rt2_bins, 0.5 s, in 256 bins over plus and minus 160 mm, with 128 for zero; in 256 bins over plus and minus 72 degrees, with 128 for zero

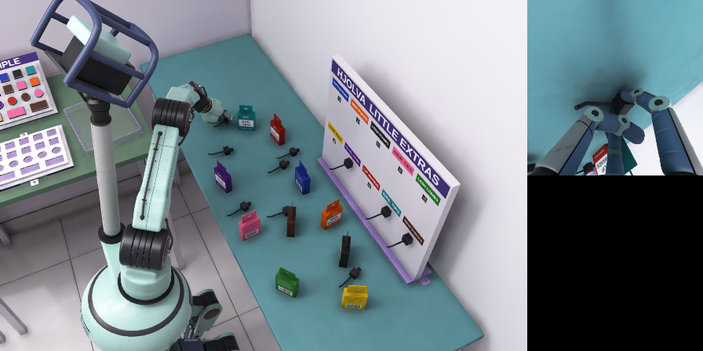R 413 568 833, 50 16 -85, 82 24 53, 29, tips 0 28 102, 18 8 147, -18 9 147. Base. Camera -35 -839 2231, 26 59 -76, 91 -42 -2

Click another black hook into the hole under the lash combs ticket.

0 123 125 163 128 128 128 229 128 128 128 128 128 128 128 128 128 128 128 128
